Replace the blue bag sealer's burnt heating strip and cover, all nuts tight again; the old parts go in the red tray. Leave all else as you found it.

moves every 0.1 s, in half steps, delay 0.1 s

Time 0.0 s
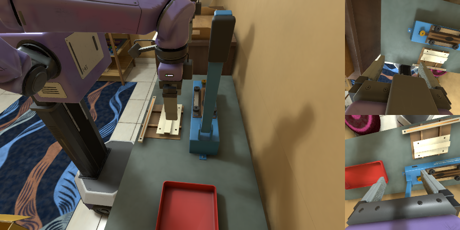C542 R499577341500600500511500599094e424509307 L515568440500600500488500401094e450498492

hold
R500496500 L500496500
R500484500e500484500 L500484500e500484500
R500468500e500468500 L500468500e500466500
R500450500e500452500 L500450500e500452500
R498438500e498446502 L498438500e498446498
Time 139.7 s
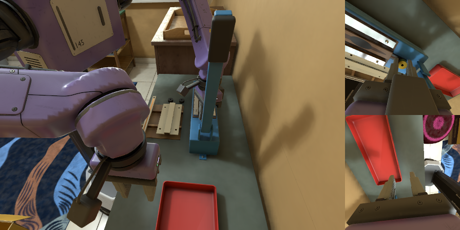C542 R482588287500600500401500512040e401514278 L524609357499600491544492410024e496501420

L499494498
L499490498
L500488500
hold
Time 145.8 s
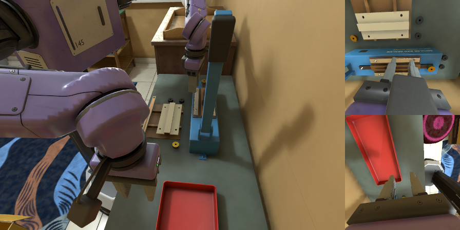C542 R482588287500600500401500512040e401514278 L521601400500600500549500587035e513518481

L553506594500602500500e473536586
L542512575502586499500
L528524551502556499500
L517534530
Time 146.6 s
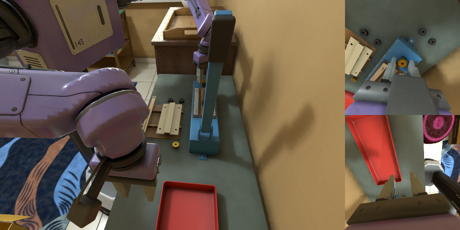C542 R482588287500600500401500512040e401513278 L531609419500600500592500539035e509526494

hold
L500500500
hold
L500500500500500500465
hold
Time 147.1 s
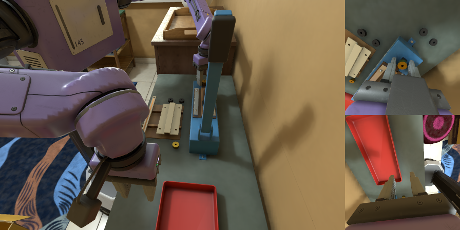C542 R482588287500600500401500512040e401513278 L531610419500600500592500539032e509526494

hold
hold
L500500500500494500500
L500500500500456500500
L500500500500412500500e502492495
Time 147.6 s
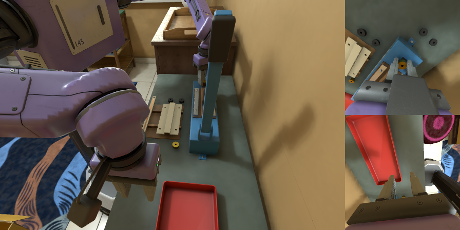C542 R482588287500600500401500512040e401513278 L532610419500600500589500545024e509525494

L500500500500380500500
L500500500500370500500e502490495
L500500500500368500500
L500500500500368500500
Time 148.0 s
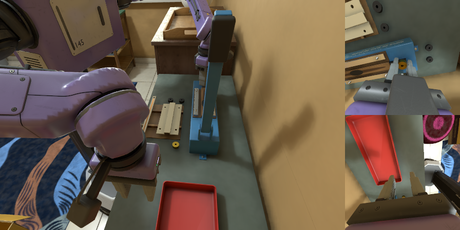C542 R482588287500600500401500512040e401514278 L531610419500600500534500594024e510523493

L500500500500368500500e502486492
L500500500500368500500
L500500500500368500500
L500500500500368500500e501482490
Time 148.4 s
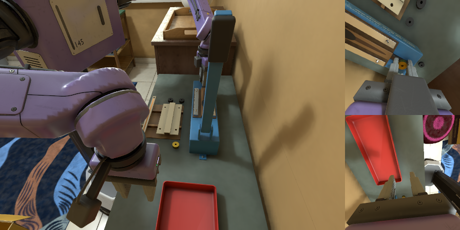C542 R482588287500600500401500512040e401514278 L531610419500600500456500590024e510520492

L500500500500368500500
L500500500500368500500
L500500500500366500500e500476491
L500500500500366500500
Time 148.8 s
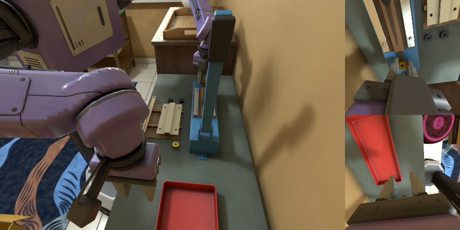C542 R482588287500600500401500512040e401514278 L531610419500600500405500530024e510516489

L501498502500368500500e500480491
L500498500500368500500
L500498500500368500500e499478489
L500498500500368500500
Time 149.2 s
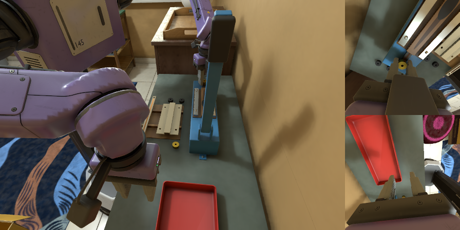C542 R482588287500600500401500512040e401514278 L531610419500600500412500452024e510512487

L500498500500368500500
L500498500500368500500e497470483
L500498500500368500500
L500498500500368500500e497470479
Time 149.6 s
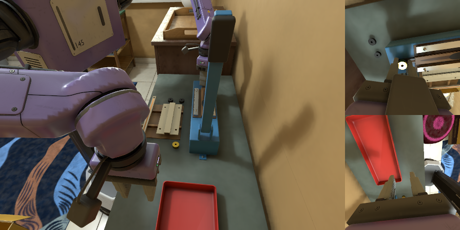C542 R482588287500600500401500512040e401514278 L532610419500600500474500403024e510507484

L500498500500366500500
L500498500500366500500e494466473
L500498500500368500500
L500498500500376500500e492468470
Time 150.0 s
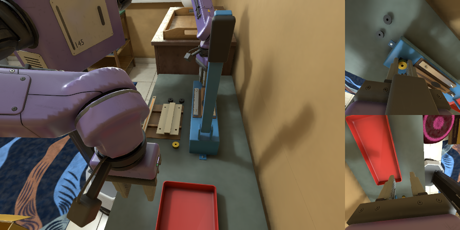C542 R482588287500600500401500512040e401514278 L531610419500600500552500415024e509501478

L500498500500412500500
hold
hold
hold
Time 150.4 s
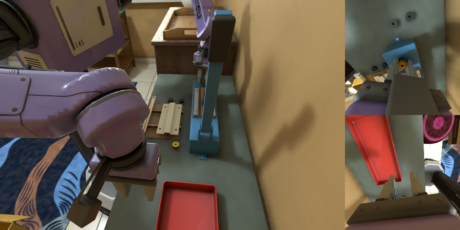C542 R482588287500600500401500512040e401514278 L531610419500600500580500441024e508498475

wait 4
L500496500
hold
hold
L500496500500544500510
L500496500500590500508e506524527
L500498500500622500500e507536537
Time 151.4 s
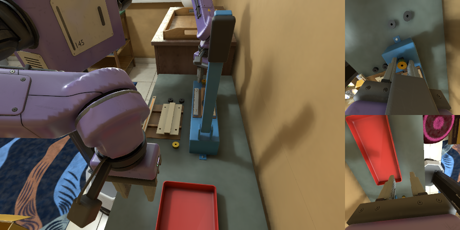C542 R482588287500600500401500512040e401514278 L532610418500600500565500424032e508499477

L498502501500630500500
L501502502500632500500e505538534
L500500500500632500500
L500500500500632500500e503532526
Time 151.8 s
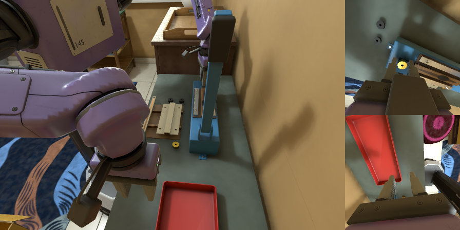C542 R482588287500600500401500512040e401514278 L532610419500600500491500400032e509506483

L500500500499632498500e502532524
L500500500499632498500
L498500501500632500500e502532520
L498500501502632499500
